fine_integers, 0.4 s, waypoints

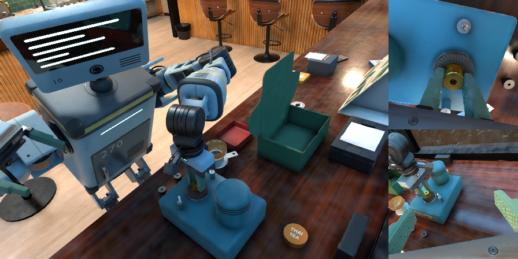R 344 -283 322, 77 49 -42, 51 -86 -7, 110. L 494 -15 119, 0 -1 -100, -100 5 0, 26. Base. Camera 846 -325 650, -58 55 -60, 74 66 -12
34403,-28282,32202,-23259,-5843,-14513,11000,49382,-1510,11876,21653,-22744,90,2618,0,0,0

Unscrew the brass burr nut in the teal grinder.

34414,-28289,32211,-23260,-5846,-14521,11000,49377,-1508,11872,29376,-10992,124,2014,-10,16,-1
